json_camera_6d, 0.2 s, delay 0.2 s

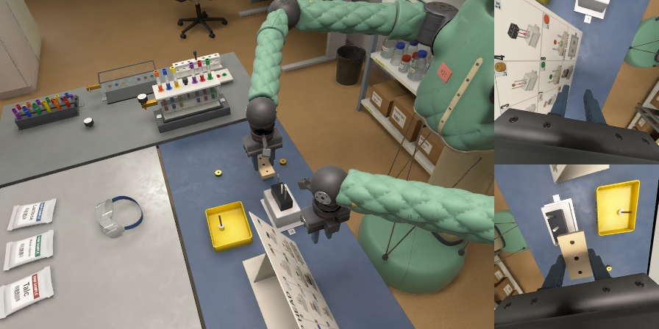R 53 -2 1144, 6 68 73, -94 28 -19, 42. L 195 187 939, 6 68 73, 94 -28 18, 29. Camera 1863, -6 -68 -73
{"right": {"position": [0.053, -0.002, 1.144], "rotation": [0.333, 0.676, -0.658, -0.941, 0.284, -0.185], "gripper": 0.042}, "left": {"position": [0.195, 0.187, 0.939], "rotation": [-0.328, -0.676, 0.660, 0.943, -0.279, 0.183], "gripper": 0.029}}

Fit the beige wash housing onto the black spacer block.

{"right": {"position": [0.109, 0.034, 1.141], "rotation": [0.334, 0.674, -0.659, -0.940, 0.286, -0.184], "gripper": 0.032}, "left": {"position": [0.195, 0.188, 0.940], "rotation": [-0.328, -0.677, 0.659, 0.943, -0.279, 0.183], "gripper": 0.029}}
